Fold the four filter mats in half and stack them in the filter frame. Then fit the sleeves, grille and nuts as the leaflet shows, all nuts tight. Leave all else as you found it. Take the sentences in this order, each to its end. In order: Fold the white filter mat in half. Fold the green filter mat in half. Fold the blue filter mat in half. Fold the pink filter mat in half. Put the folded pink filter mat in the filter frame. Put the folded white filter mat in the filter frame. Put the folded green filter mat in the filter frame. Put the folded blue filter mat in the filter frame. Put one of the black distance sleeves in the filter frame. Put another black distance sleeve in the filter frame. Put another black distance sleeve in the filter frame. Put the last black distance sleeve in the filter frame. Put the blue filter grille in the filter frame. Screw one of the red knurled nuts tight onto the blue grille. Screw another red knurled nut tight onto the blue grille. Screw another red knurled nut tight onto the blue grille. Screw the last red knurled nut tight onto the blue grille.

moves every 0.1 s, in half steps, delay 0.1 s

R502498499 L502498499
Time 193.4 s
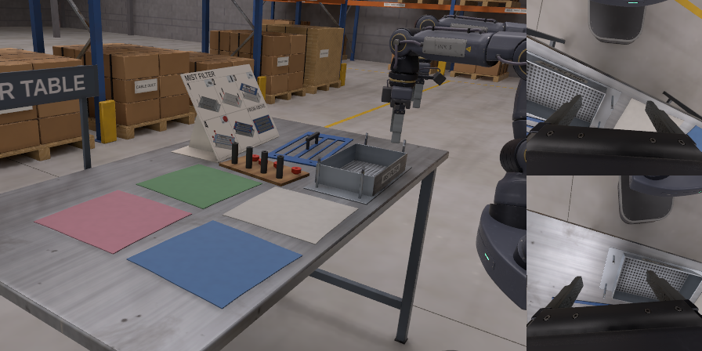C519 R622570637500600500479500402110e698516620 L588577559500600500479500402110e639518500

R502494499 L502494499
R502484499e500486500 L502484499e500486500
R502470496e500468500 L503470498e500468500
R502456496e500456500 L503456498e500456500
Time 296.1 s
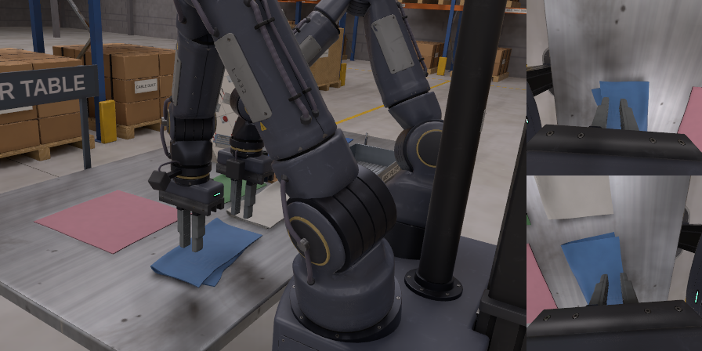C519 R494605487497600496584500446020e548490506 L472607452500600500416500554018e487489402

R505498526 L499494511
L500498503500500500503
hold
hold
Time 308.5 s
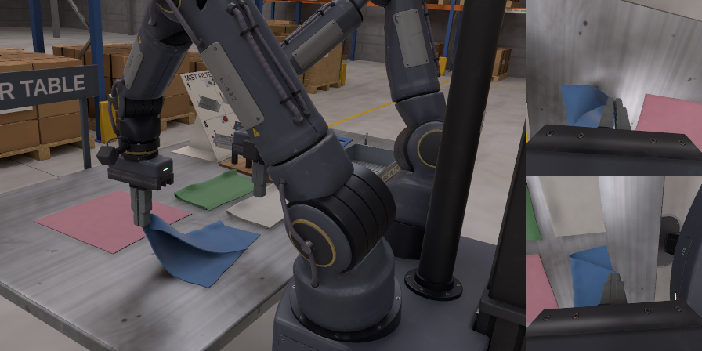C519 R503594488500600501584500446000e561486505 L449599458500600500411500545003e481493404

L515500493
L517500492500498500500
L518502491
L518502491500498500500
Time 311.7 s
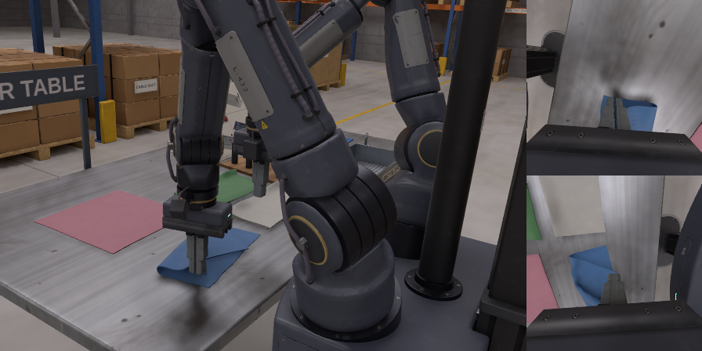C519 R503594488500600501584500446000e560486505 L477615445500600500404500529003e487490405

hold
L502498499500498500500
hold
hold
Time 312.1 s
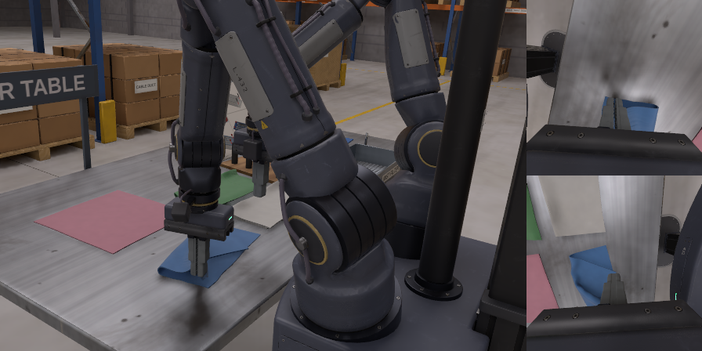C519 R503594488500600501584500446000e560486505 L477616445500600500404500529003e487490406

R499510493500496500500
R497522487500492500500
R494532482500490500500
R492538481500488500500
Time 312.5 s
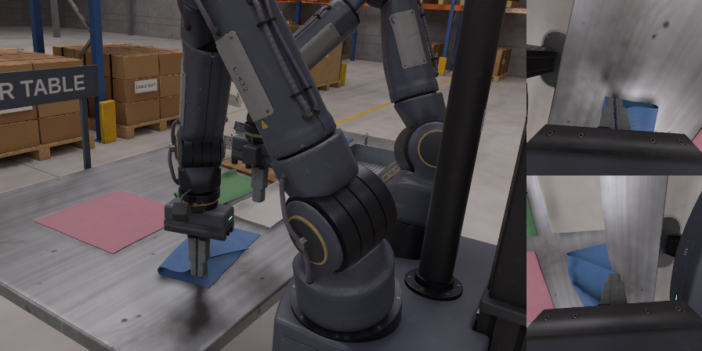C519 R502598487500600500586500449000e558486505 L477616445500600500404500528003e487490406

R494544479500488500500
R495548481498488501500
R495548484498488501500
R496550485500490500500
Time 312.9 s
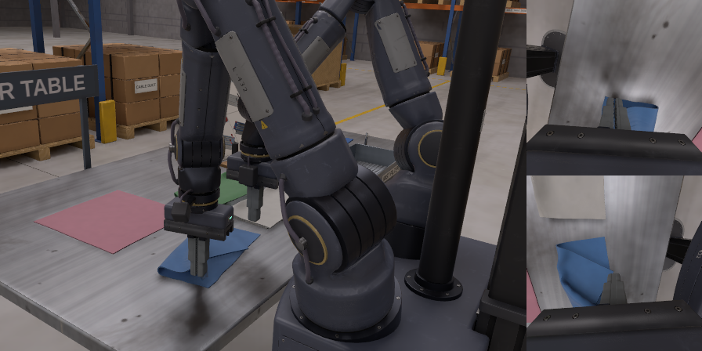C519 R500607483500600500590500457000e549489504 L477616445500600500404500528003e487490406

R497548487500492500500
R498542491500494500500
R501538494
R499530496501498502500
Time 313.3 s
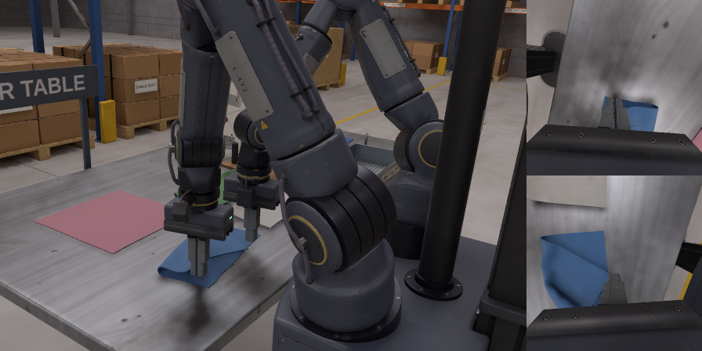C519 R499617480501600500592499462000e540494502 L477616445500600500404500529003e487490406

R500516497
hold
hold
R503500500
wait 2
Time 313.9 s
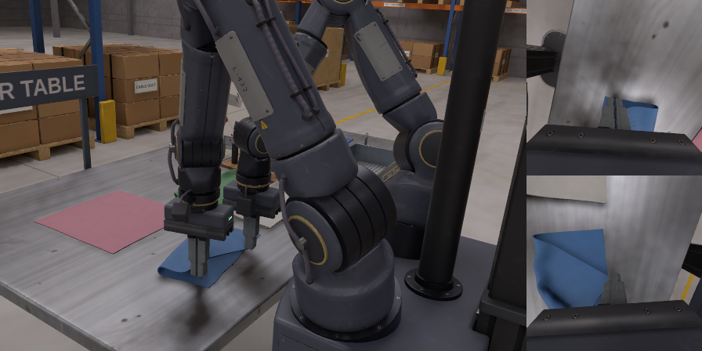C519 R499620480500600500593500462000e536495501 L477616445500600500404500529003e487490406

R502500499
R502502499
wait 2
R503500500
R503502500
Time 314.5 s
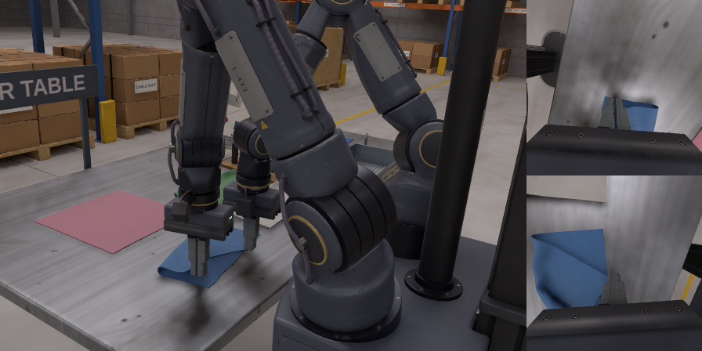C519 R499621480500600500593500462000e536496501 L477616445500600500404500529003e487490406

hold
R502502499
hold
hold
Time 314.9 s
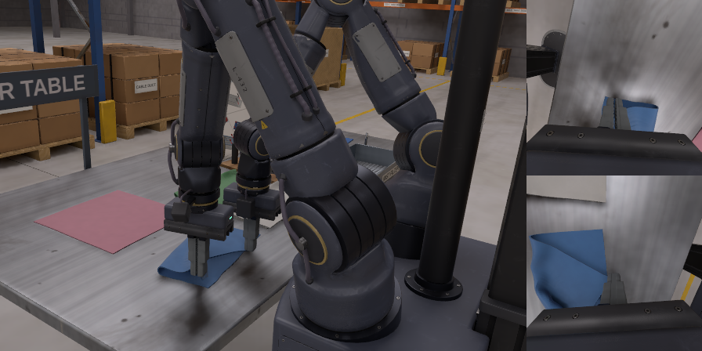C519 R499621480500600500593500462000e535496500 L477616445500600500404500529003e487490406

R504500505
R505502509
R506502511
R506500511
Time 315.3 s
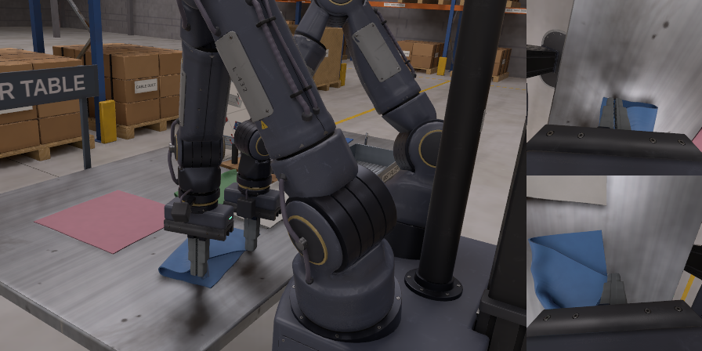C519 R500622481500600500593500463000e535496501 L477616445500600500404500529003e487490406

R506500511
R506502511
R507502509
R507500509
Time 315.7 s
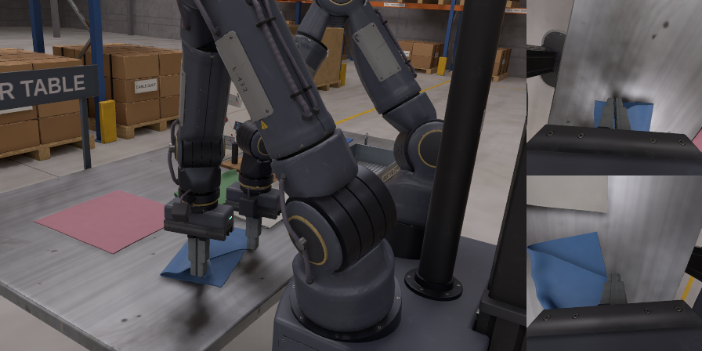C519 R501622484500600500593500463000e536496502 L477616445500600500404500528003e487490406

R506500511
R506500511
R506500511
R506500511
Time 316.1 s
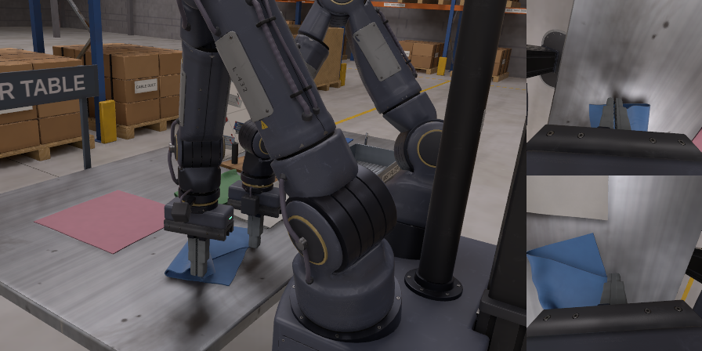C519 R501622486500600500593500462000e537496504 L477616445500600500404500529003e487490406

R506500511
R507500512
R507502509
R507502509
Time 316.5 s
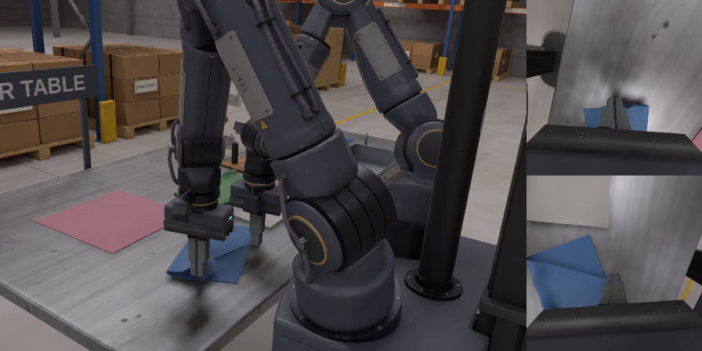C519 R502622488500600500593500462000e538496505 L477616445500600500404500529003e487490406

R506500511
R506500511
R506500511
R506500511
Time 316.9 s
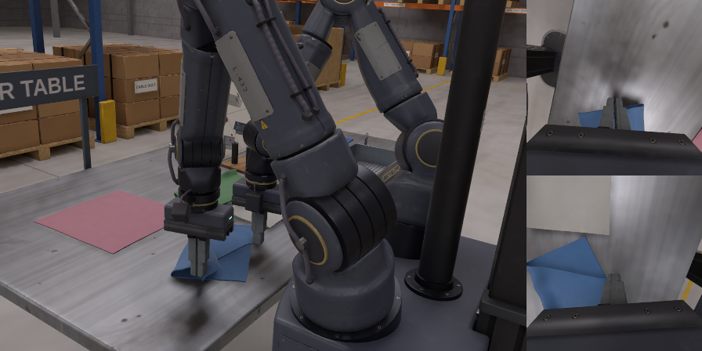C519 R503622490500600500593500463000e539496506 L477616445500600500404500529003e487490406

R506500511
R506500511
R506500511
R506500511
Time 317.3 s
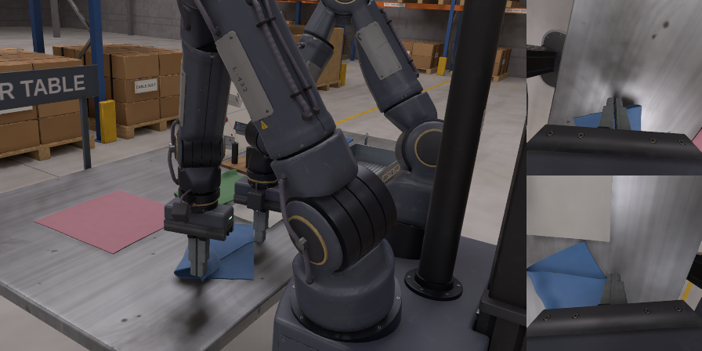C519 R504622492500600500593500463000e540495508 L477616445500600500404500529003e487490406

R507500509
R507502509
R506500511
R506500511
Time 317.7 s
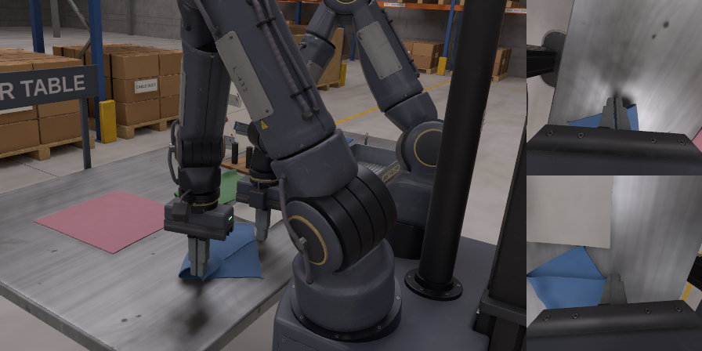C519 R505622495500600500593500462000e541495509 L477616445500600500404500529003e487490406

R506502511
R506500511
R506500511
R507500509
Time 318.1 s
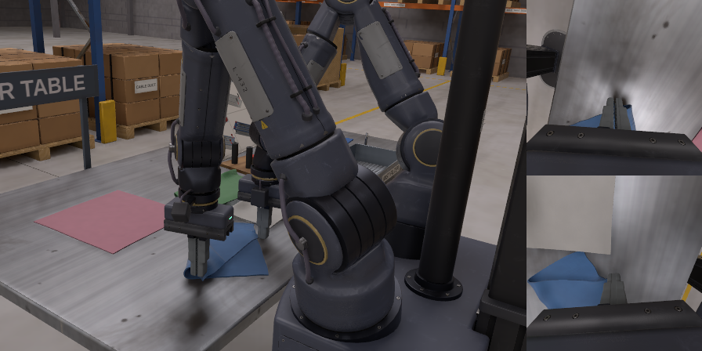C519 R506622497500600500593500462000e542495510 L477616445500600500404500529003e487490406

R505500506
hold
hold
hold
R502498499 L500500500500500503523
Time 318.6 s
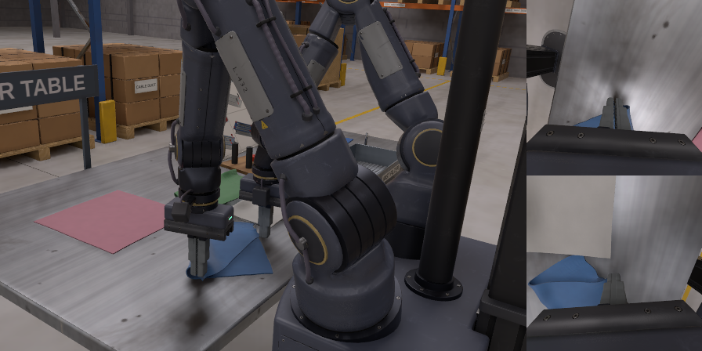C519 R507622498500600500593500463000e543495511 L477616445500600500404500529003e487490406

R502496499
R502494499 L502498499500500500500
R502490499
R502486499 L502494499
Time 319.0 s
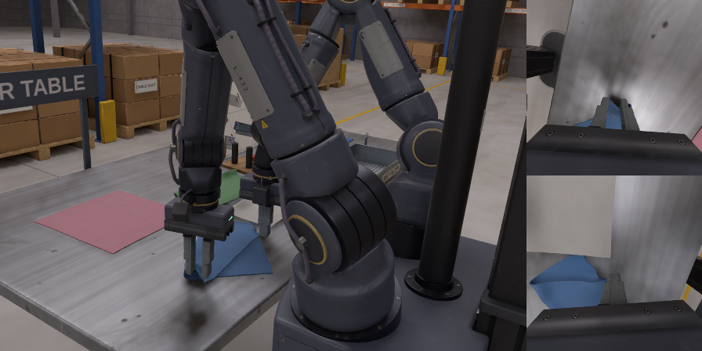C519 R507621498500600500593500462000e544495511 L477616445500600500404500529025e487490406

R502482499 L503492500
R502478499 L503484500
R502476499 L502478499
R502476499 L502474499
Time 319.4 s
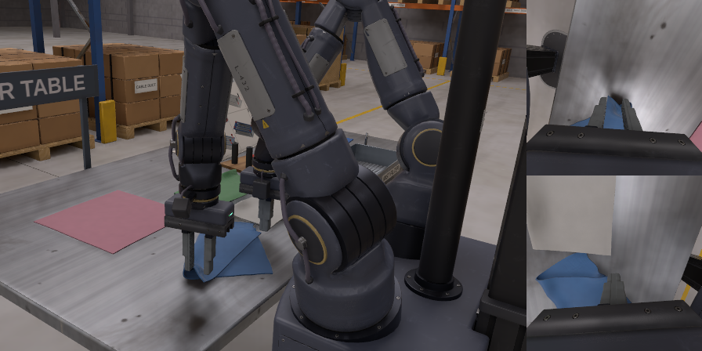C519 R507617498500600500593500462000e547493511 L477614445500600500404500529026e488489405

R500476500 L502474499
R502484499 L503482500
hold
R503500500 L502498499
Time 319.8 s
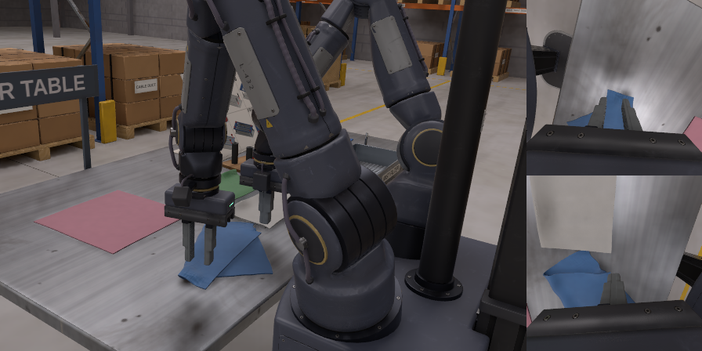C519 R507614498500600500593500462000e551492511 L477610445500600500404500529026e490488400

hold
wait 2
R494494505500494500510 L512498506500496500500
R484490512500488500511 L523496513500492500503
R475486520500484500500 L532494518500488500500
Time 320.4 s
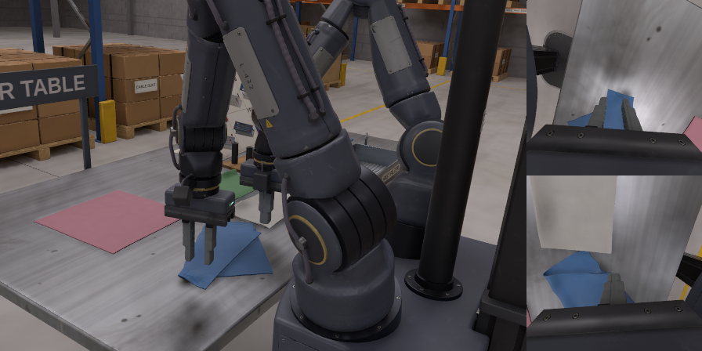C519 R506613498500600500593500464000e551492512 L478609445500600500404500528026e490487401

R471486521500480500513 L537492521500486500500
R467484523498478501500 L543492522500484500500
R466482524498476501507 L544490524500484500500
R467482526500478500500 L544490524500484500500
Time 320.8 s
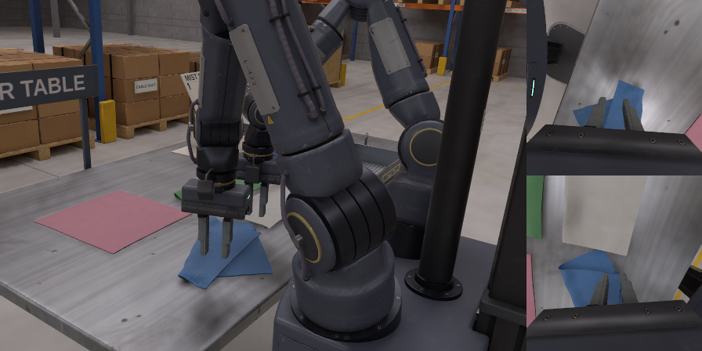C519 R500611503500600500597500477019e551493515 L485608450500600500402500518029e493486404

R469484522500480500504 L540492522502484499500
R472486520500482500500 L536494520502486499500
R478490515500484500500 L528494513500490500500
R489494509 L516496508
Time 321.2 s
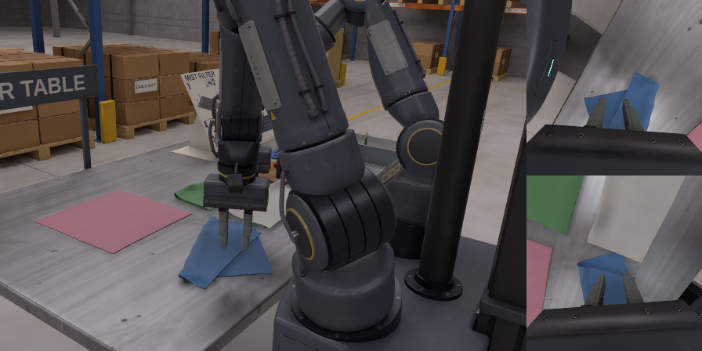C519 R493607508500600499600500492030e550496518 L493607454500600500400500507029e497485407

hold
hold
hold
hold
R503498500501506502500 L508502504502494499503
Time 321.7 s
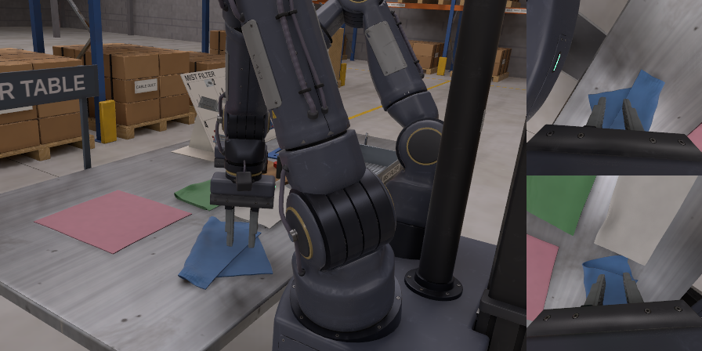C519 R492607509500600499600500496030e549496519 L495606455500600500400500505029e498485408

R503500500501514502500 L516504508502490499500
R504502502500520500500 L520508509500488500500
R507506502500524500500 L520512512500486500504
R505512503500528500500 L520518512500484500500
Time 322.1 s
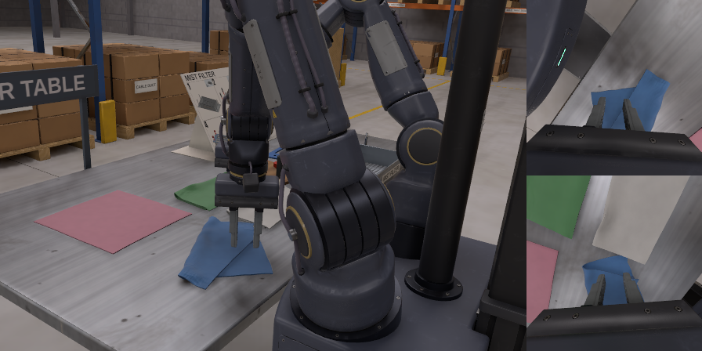C519 R492607509500600500599500487030e549496518 L497607457500600500400500499032e498485411

R504516502500528500500 L520522512501484502500
R506520501500530500500 L519526511501486502500
R506522501501530502500 L517528509500488500500
R504524502500528500500 L512528506500488500500
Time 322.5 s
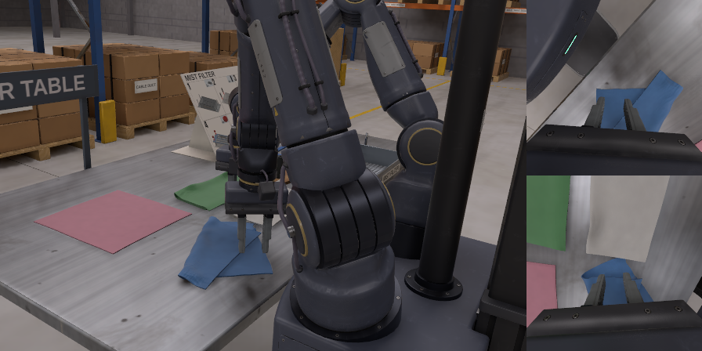C519 R493611510500600500594500467030e548496517 L501612460500600500401500488033e500487418

R504528502500526500500 L509530505500490500500
R503536500500522500500 L508530504502494499500
R503538500500516500500 L504524502502496499500
R502526499500510500500 L503514498
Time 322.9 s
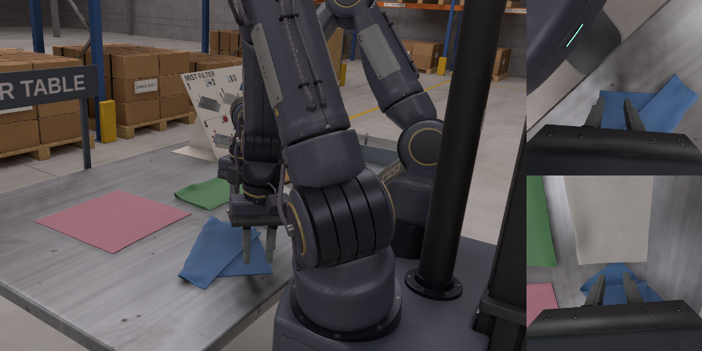C519 R494617511500600500587500450030e544498517 L503618461500600500402500481033e501489426

L502504499
R502498499
hold
L502500499
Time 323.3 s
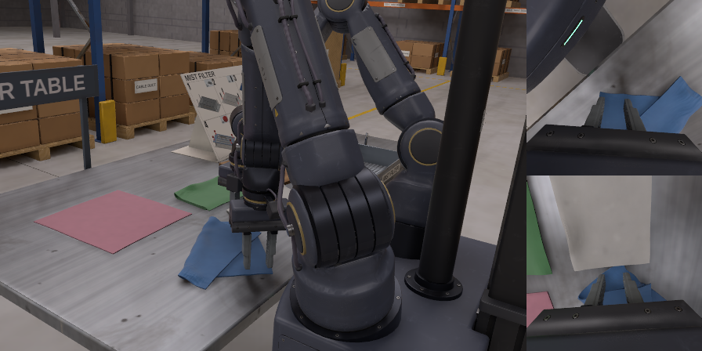C519 R494620511500600500584500446030e541499517 L503620461500600500402501480033e501490428

R502500499
R502504499 L502502499
L502504499
R502504499 L502506499
R502504499 L502504499
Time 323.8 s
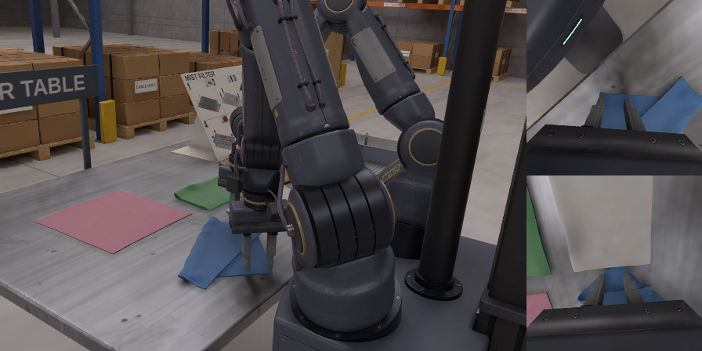C519 R494621511500600500584500446030e541500517 L503621461500600501402501480033e501491429

R502504499 L502504499
R500504497 L502504499
R500504497 L500504497
R502504499 L500504497
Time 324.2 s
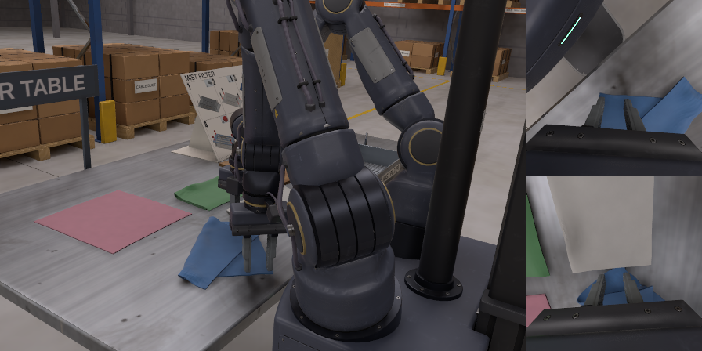C519 R494622511500600500584500446030e540500517 L504622461500600500402501480033e501491430

R502504499501500502497 L500504497500500500496
hold
hold
hold
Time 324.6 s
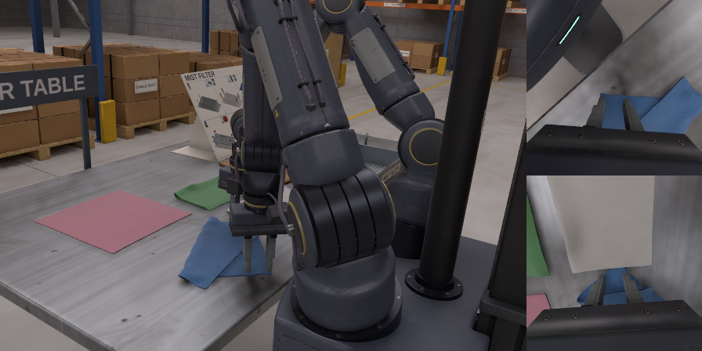C519 R494622511499600500584501446030e540500517 L503622461500600501402500480029e501491431

R502502499
hold
R502502499500500500495 L502504499500498500496
hold
R502504499500500500496 L502502499500500500494
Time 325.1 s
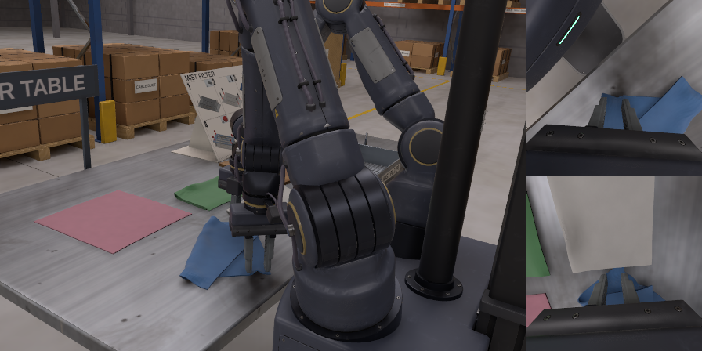C519 R494622511499600500584501446023e540500517 L503622461500600501402500480025e501491431

hold
R502502499500500500496 L502504499500500500496
hold
R502502499502500499495 L500504497500500500494
